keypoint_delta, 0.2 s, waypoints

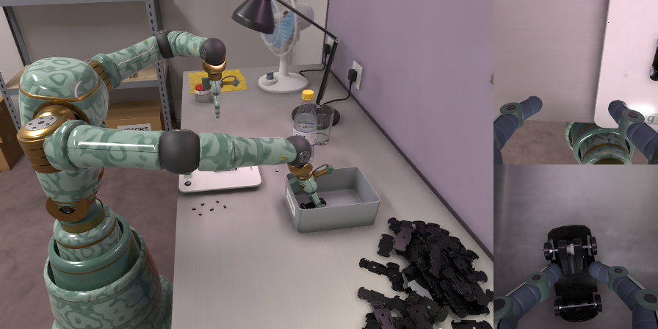R 156 593 698, 33 94 11, 32 0 -95, 17, tips 0 -14 97, 0 13 97. L -93 479 976, 0 100 0, 12 0 -99, 41, tips 0 26 96, 0 -26 97. Camera 619, -1 56 83, 100 2 0

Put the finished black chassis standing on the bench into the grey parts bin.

R501502500503500486493500514t500507498i500489496 L500500500499499495500499504t500500500i500499500
